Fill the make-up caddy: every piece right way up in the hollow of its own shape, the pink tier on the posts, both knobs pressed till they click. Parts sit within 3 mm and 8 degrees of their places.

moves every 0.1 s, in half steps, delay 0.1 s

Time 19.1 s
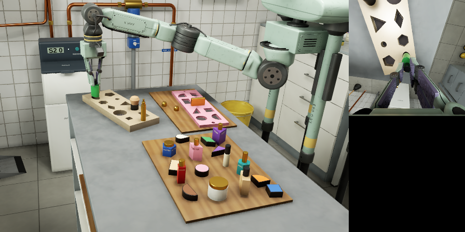C523 R434604574500600500414500450013e518565599

hold
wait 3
R500502500
R502504500
R502508500
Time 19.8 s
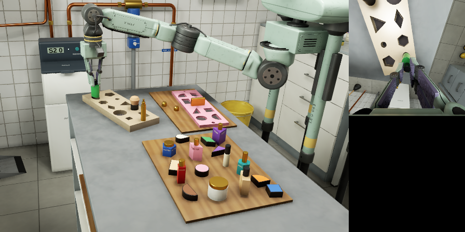C523 R434604574500600500414500450013e518565600

R500510500
R500510500
R500510500
R500508500
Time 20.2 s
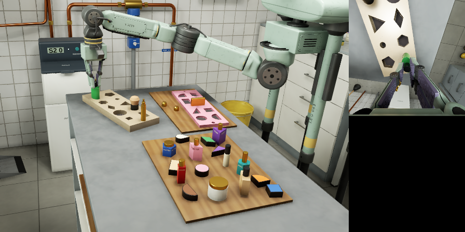C523 R434606574499600500414500450013e518566601

R500510500
R500510500
R500510500
R500508500
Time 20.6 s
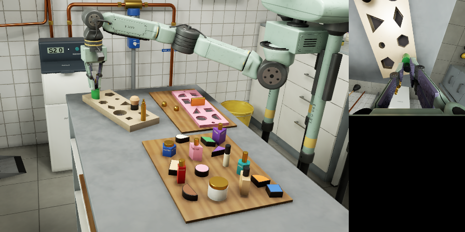C523 R434608574500600500414500450013e518567602

R500508500
hold
hold
hold
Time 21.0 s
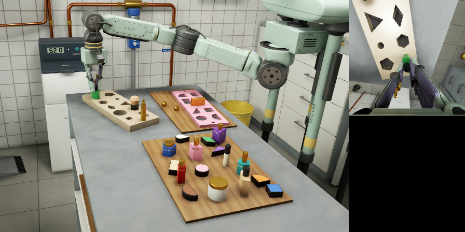C523 R434610574500600500414500450013e518568602

hold
R500500500500502500510
R500500500500502500507
hold
hold
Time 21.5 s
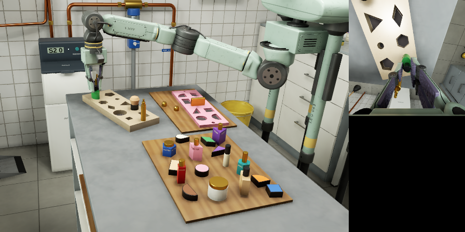C523 R434610574500600500413500450021e518568602

hold
hold
R500478500
R503456496
R518438477
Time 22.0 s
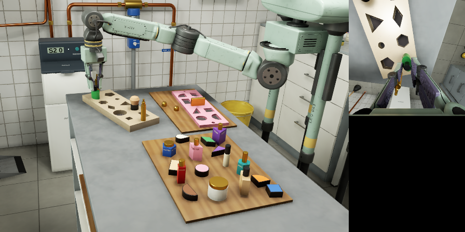C523 R434605574499600500413499450021e518565600

R536440458500498500518
R552450436500496500500
R563468422500494498500
R567482413500494498500
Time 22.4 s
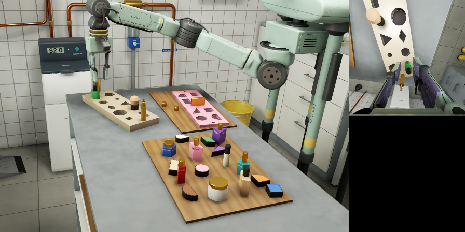C523 R444595561499600500415499448037e521560603

R569488411500494498500
R571494411500494498500
R571498411498492498500
R571500409498492500500
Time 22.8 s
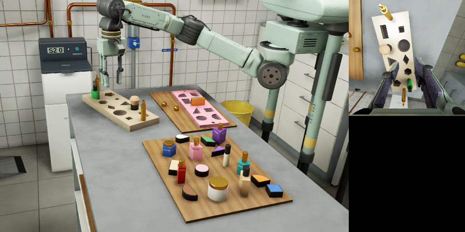C523 R459593543499600501417500444039e521558603

R569500409498494500500
R572500407498494498500
R572500407500492498500
R571502411500492498500
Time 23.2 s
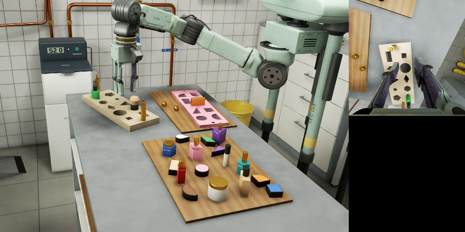C523 R474593524499600500420500440039e521556597

R571500411498492500500
R569502413498494500500
R571502409500494500500
R569508411500494498500
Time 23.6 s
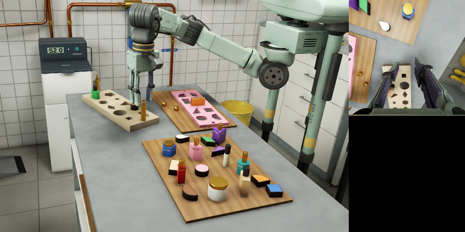C523 R489593505499600500423500436039e520555587

R569512409498492498500
R567522413498492500500
R563532420
R550542438500498500500
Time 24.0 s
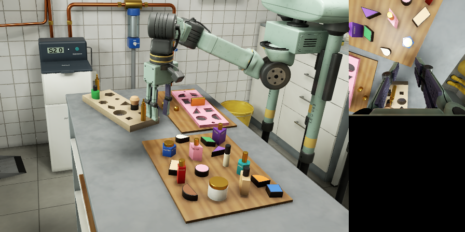C523 R503598487500600500426500433039e520556573

R534548457
R516540479
R508532491
R502516498
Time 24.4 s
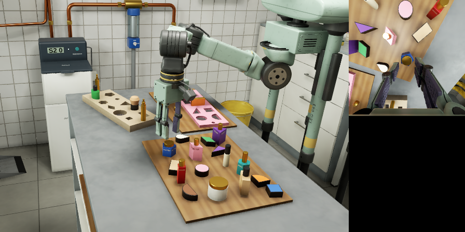C523 R508606481500600501426500432039e519559569

hold
hold
R500514500
R500530500
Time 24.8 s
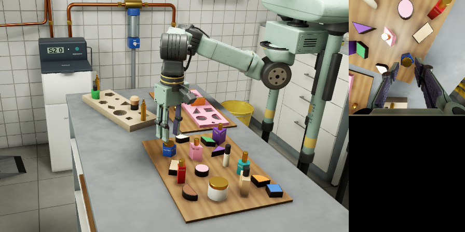C523 R508608481500600500426500432039e519560569

R500534500
R500524500
R500512500
hold
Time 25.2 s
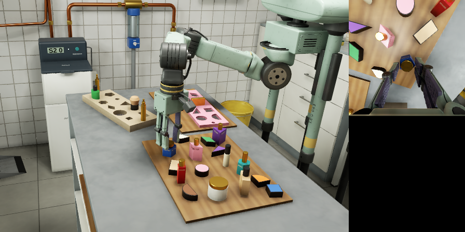C523 R508613481500600500426500432039e518563570

hold
R500500500500498500479
hold
hold
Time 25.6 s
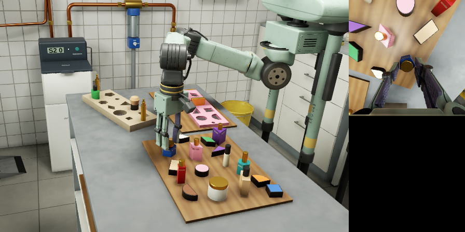C523 R508613481500600500427500432035e518563570

hold
hold
hold
hold
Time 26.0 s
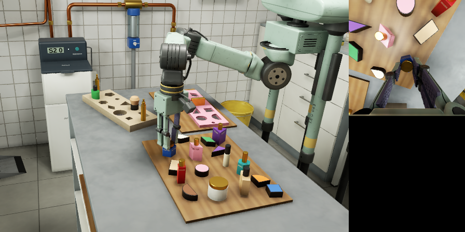C523 R508613481500600500427500432028e518563570

hold
hold
hold
R500480502
R497456504
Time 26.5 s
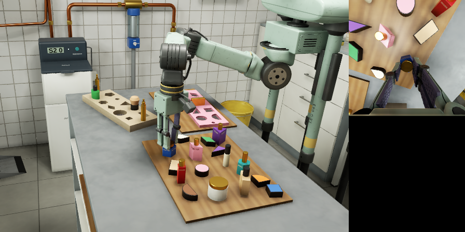C523 R508613481500600500427500432028e518562570

R494432511
R486420522
R474418540
R463426560
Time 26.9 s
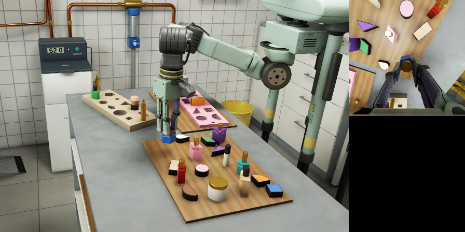C523 R506599484500600500427500432028e520555572

R455442577
R450458584
R445472590500498500500
R444482594
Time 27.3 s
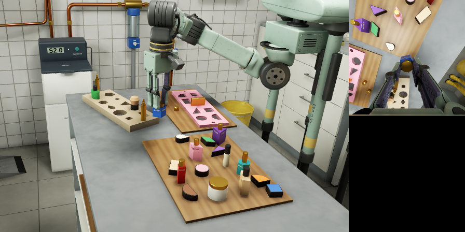C523 R496587500500600500427500432028e521552585

R444492594
R444496594502498500500
R445500592
R444500594502498500500
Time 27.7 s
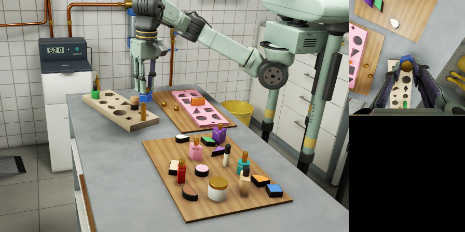C523 R484585520500600500428500430028e522554598

R442500595500498500500
R442500593500498500500
R444500594
R444500594502498500500
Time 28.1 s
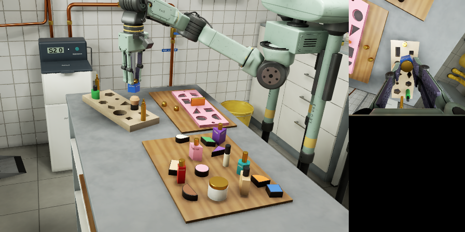C523 R472586540500600499429500429028e524556609

R444502594
R445506592500498500500
R445510592
R445516592
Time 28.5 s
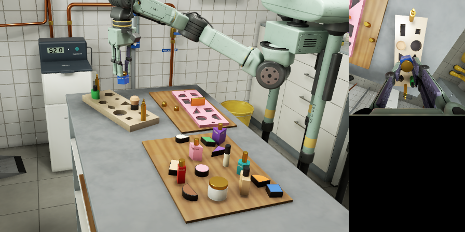C523 R461586559501600499430500428028e525558614

R447528590502498502500
R450538584
R456554573
R466566555
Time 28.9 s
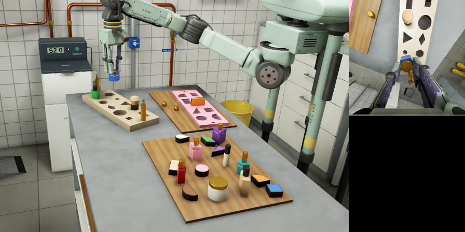C523 R450593578500600499431500428028e526562618

R478564533
R489550514
R497534506
R500522502
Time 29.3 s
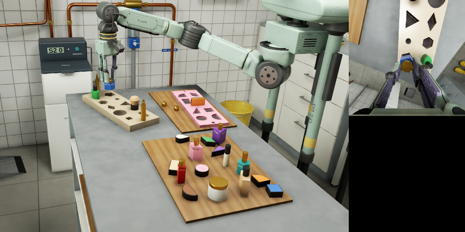C523 R446605584500600500431500428028e525567621

R500512500
R500508500
hold
hold
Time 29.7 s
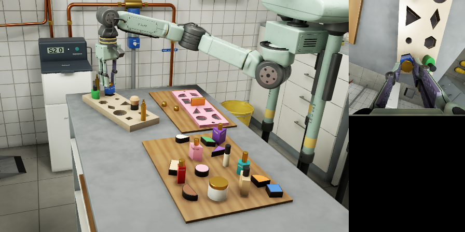C523 R446608584500600500431500428028e525568622

hold
R500502498
R500504498
R502506498
R502508500
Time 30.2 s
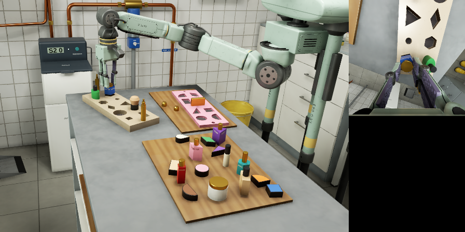C523 R446608584500600500431500428028e525569622

R500510500
R500510500
R500510500
R500508500
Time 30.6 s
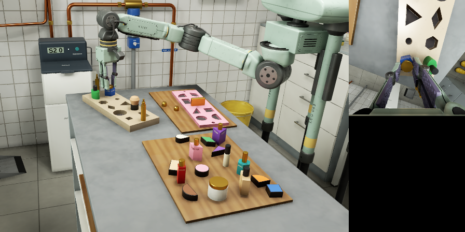C523 R446610584500600500431500428028e525570623

R500510500
R500510500
R500510500
R500508500
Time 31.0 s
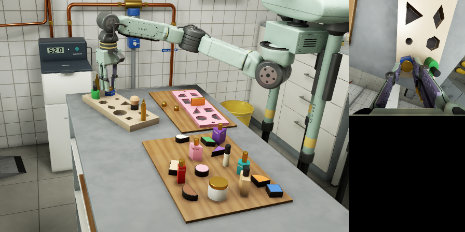C523 R446612584500600500431500428028e525571623

R500508500
hold
hold
R500500500500500500510
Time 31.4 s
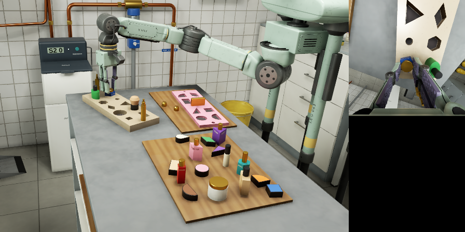C523 R446613584500600500431500428028e525571623

R500500500500500500507
hold
hold
hold
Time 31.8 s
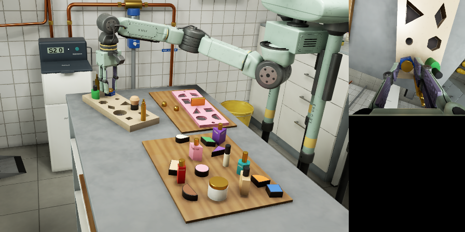C523 R446613584500600500431500428035e526571623

hold
R500478500
R503454496
R511432482
R523426464
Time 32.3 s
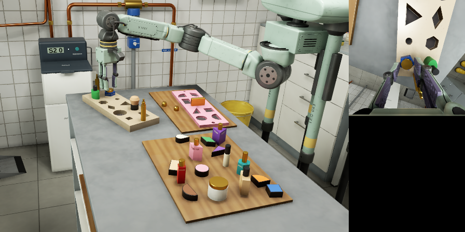C523 R446607584500600500431500428035e526567621

R538436438500504498500
R549454420500506498524
R556472406500508500500
R558482405500510500500
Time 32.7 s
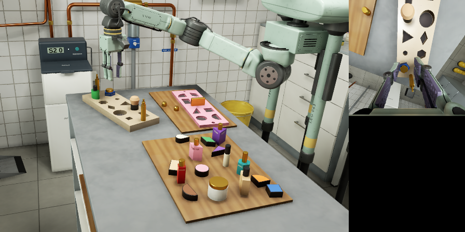C523 R455595570500600500429500430038e526561618

R560490403500510500500
R560494403498508498500
R561498399498508498500
R561500399498510498500
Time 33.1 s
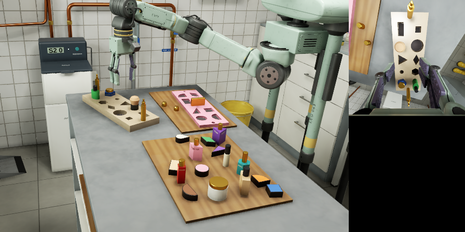C523 R467593549500600500424500435059e524559613

R561500401500510500500
R560500403500510500500
R561500401498510500500
R558500403498508500500
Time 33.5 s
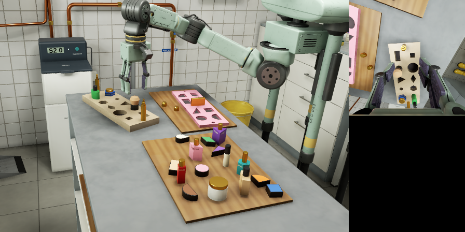C523 R480593529500600501419500441059e522557603

R560500403498508500500
R560500403500510498500
R560500403500510498500
R561500401498510500500
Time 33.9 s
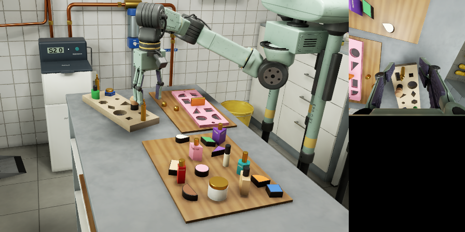C523 R493593508500600501416501446059e520554588

R558500405498508502500
R560500403498508500500
R561500401500510500500
R561500401500510500500
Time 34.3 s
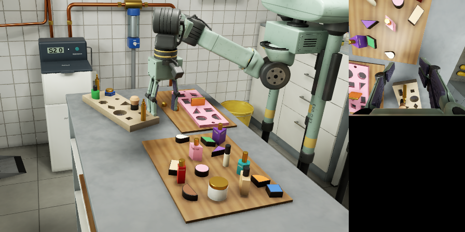C523 R506593487500600500412500452059e521553571

R560500403498508500500
R560500403498508500500
R558502403498510500500
R558504403498510502500
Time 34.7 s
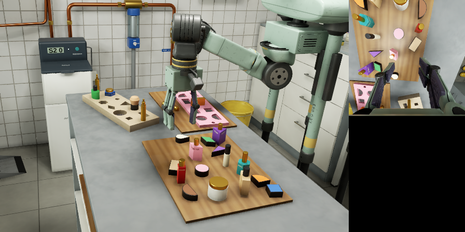C523 R518593467501600501409501458059e526552552

R558508405498508502500
R558512405500508500500
R558522407500508500500
R555532412498508502500
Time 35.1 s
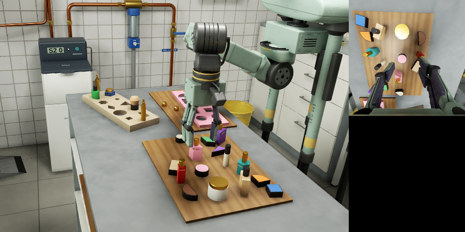C523 R531595446501600501407501464059e536555531

R541542432
R527548454
R512544478
R503532492
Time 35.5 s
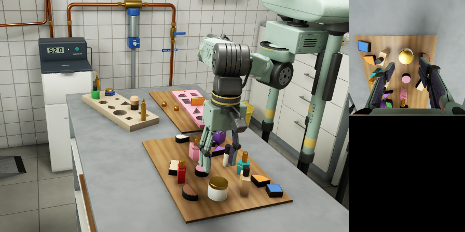C523 R539604433500600500406500467059e542560522

R498516500
hold
R500500500
hold
hold
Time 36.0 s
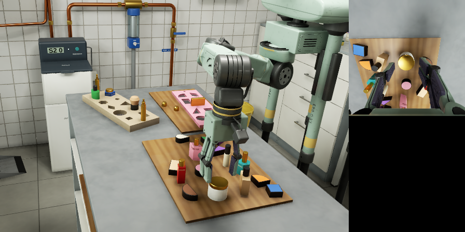C523 R539607433500600500406500467059e541561522

hold
R500512500
R502526500
R502536500
R502536500
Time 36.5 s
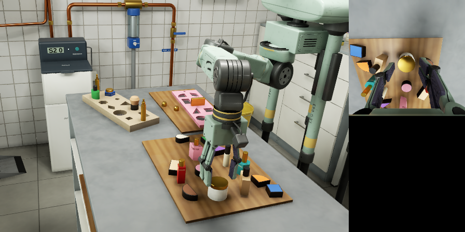C523 R539611433500600500406500467059e539562523

R500528500
R500520502
hold
R500504500
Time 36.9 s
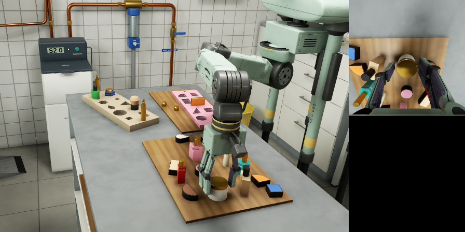C523 R539616433500600500406500467059e538564523

hold
R500500500500500500478
R500500500
hold
hold
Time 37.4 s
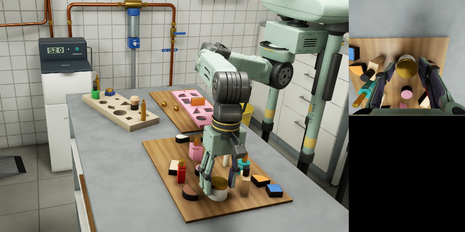C523 R539616433500600499406500467051e538564523

hold
hold
hold
hold
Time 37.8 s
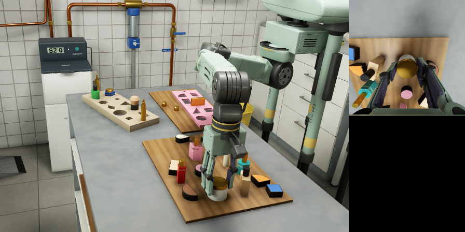C523 R539616433500600499406500467046e538564523

hold
hold
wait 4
R502480500
R500458502
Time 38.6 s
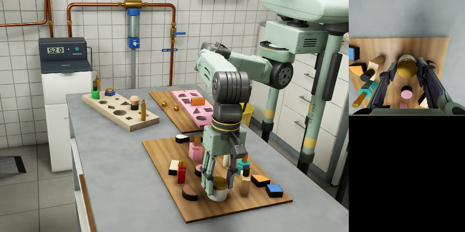C523 R539615433500600500406500467046e539564523

R492432511
R484420523
R467420545
R456432563502502500500
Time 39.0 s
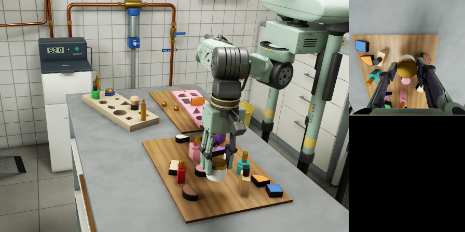C523 R536600438500600499406499467046e538557527

R445448577502504498500
R440464585
R440478585500504498500
R437486588500504500500
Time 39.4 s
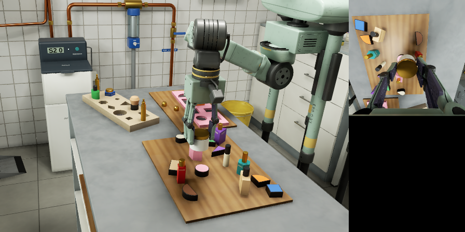C523 R524591455500600499405500469046e530552543

R437494588502504500500
R436498592502504500500
R437500588
R437500590500504498500
